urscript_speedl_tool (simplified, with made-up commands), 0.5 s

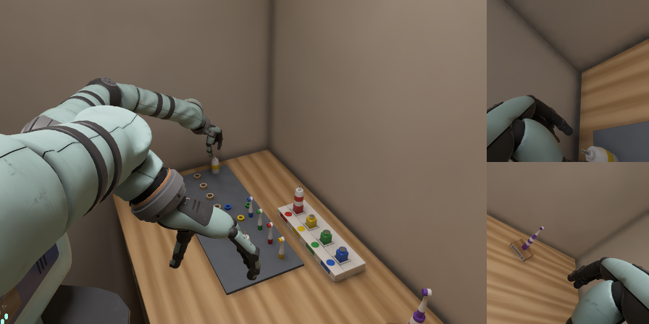R -45 381 350, 0 100 0, 99 0 -10, 81, tips 13 -10 103, 18 89 104, 3 90 105. L -109 687 1146, 0 100 0, -50 0 -87, 24, tips 13 -14 104, 12 -64 106, 6 -37 62. Base. Camera 1586, -1 54 84, 100 2 0

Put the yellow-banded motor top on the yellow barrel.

right: speedl(in_tool([0.000, 0.000, 0.000, 0.00, 0.00, 0.00]), a=5)
right: rq_move(0)
right: set_thumb([0.000, 0.000, 0.000])
right: set_index([0.000, 0.000, 0.000])
right: set_middle([0.000, 0.000, 0.000])
left: speedl(in_tool([-0.002, 0.001, 0.032, 0.00, 0.00, 0.00]), a=5)
left: rq_move(178)
left: set_thumb([0.000, 0.000, 0.000])
left: set_index([0.000, 0.000, 0.000])
left: set_middle([0.000, 0.000, 0.000])
set_base([0.000, 0.000, 0.000])
